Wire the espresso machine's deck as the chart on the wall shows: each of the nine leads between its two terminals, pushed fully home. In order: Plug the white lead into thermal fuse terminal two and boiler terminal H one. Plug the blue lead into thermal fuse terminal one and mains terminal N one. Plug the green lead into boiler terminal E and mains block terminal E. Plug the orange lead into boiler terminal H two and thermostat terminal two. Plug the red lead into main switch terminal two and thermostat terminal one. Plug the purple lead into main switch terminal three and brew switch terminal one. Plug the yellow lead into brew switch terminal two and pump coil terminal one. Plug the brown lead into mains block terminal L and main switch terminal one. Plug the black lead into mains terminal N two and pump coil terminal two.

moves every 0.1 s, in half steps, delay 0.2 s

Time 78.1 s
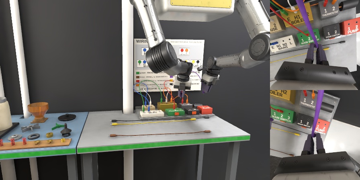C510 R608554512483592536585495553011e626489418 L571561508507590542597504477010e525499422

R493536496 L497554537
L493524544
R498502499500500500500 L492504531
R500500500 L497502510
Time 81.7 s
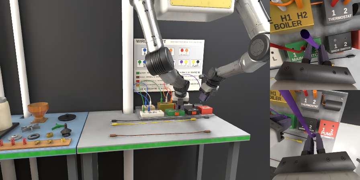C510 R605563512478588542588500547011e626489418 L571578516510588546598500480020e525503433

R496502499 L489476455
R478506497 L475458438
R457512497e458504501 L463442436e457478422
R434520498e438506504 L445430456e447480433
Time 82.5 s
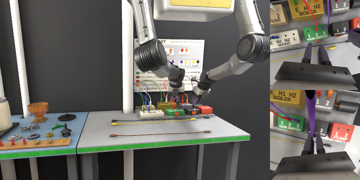C510 R590569512478588542588500547011e612491421 L556558501510588546598500480020e512497412

R494512540e494522534
R497502524e494512519
R500500508e498504506
hold
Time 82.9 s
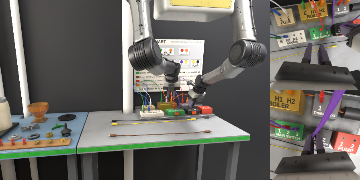C510 R589574519478588542588500547011e611495427 L553554501510588546598500480020e509496410

hold
hold
hold
hold
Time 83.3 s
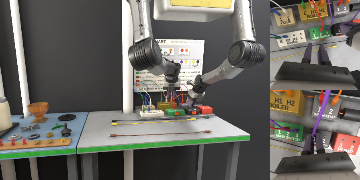C510 R589574519478588542588500547011e611496428 L553554501510588546598500480020e509496410

hold
hold
hold
hold
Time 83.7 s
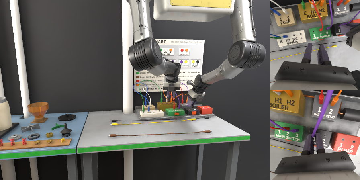C510 R589574519478588542588500547011e611496428 L553554501510588546598500480020e509496410

hold
R502504501
R503510499
R503512499
R501512498
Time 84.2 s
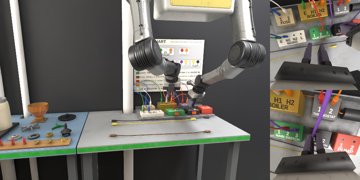C510 R589574519478588542588500547011e611496428 L553554501510588546598500480020e509496410

R501514496
R502516494
R502518494
R502520492 L500500500
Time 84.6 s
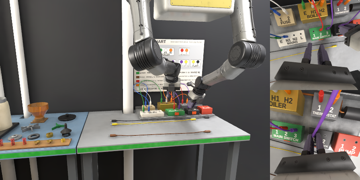C510 R589576519477588542588500547011e612496428 L553554501510588546598500480020e509496410

hold
hold
R502510494
hold
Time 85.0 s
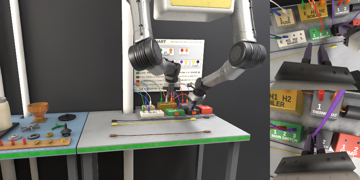C510 R589578518477587543588500547011e613496429 L553554501510588546598500480020e509496411

hold
R501506498
R500502500496500499510
hold
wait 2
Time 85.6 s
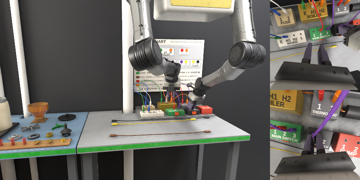C510 R589578518477588542588500547011e612497429 L553554501510588546598500480020e509497411

hold
hold
R503496497
R513486479
R522478457500498500500
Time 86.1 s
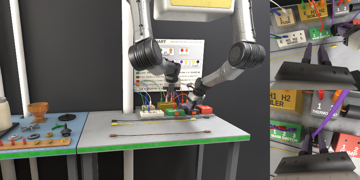C510 R589578518478588541588500547021e612497429 L553554501510588546598500480020e509497411

R529472434498494493500
R526470429494490486505e503458442 L499502497499500502505
R513482445490486478500e483470461 L485506493494504506500
R497498468489482474500e483490488 L473514485488510513500
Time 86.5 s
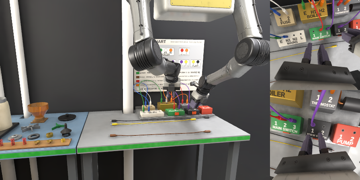C510 R593574510479589541587499549021e616492422 L554554501510588546598500480020e509497411

R491504482488480471500e493502502 L460518481484516518500
R493502483488480471500e502506507 L451520474480518523500
R495498482489480469500e506506508 L446520473478518524500
R495496484489480469500e500506508 L444518472475518526500
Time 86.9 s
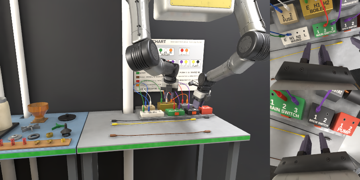C510 R594572502491594532579488560026e613488417 L549557498505592539596506473025e506497411

R495494488486480471500e501508511 L443516474475520526500
R495492488486480471500e506512514 L441514473476520524500
R497490489488480471500e502510513 L441510475476520524500
R497488489488480471500e491506510 L439506475477518526500
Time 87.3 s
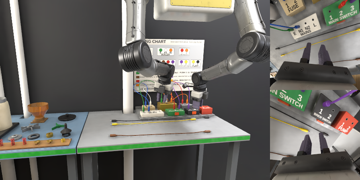C510 R593571498508597523566478572026e614490418 L537560492492597523589517458025e499498414

R497484491489480469500e482504509 L438502477477518526500
R496482492487480469500 L436500478476520524500
R495480494486480471500 L435498480476520524500
R497480497488480471500e501514517 L434496482477520526500
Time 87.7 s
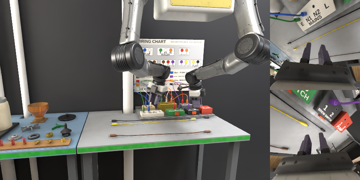C510 R593568496526595517548472583026e613491421 L524562487476597509578524443025e492499416

R499480497489480469500e515518526 L436494484477518526500
R499484497489480469500e509518526 L438494485476518524500
R496490499488480471500 L435498486476518524500
R497496497486480471500 L436502484477520526500
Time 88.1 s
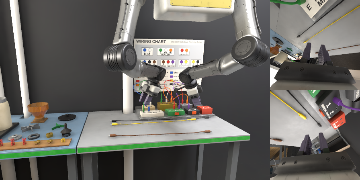C510 R592564495544589514529471591026e613494424 L510561483459591497564526428025e485499419

R497502497486480471500 L438508485477520526500
R497510497489480469500 L440514483475520526500
R497518497489480469500 L440520485476518524500
R495524496488480471500 L440526483478518524500
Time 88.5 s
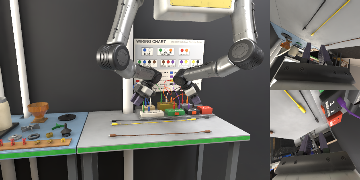C510 R591563494560579514509476597026e611496429 L497561480443581489548523415025e477499422

R494530498488482471500 L442532484478520524500
R492534498486480471500 L444536485476520524500
R490536499486480471500 L448538486476520524500
R490536499488480471500e482516551 L449536488478518524500
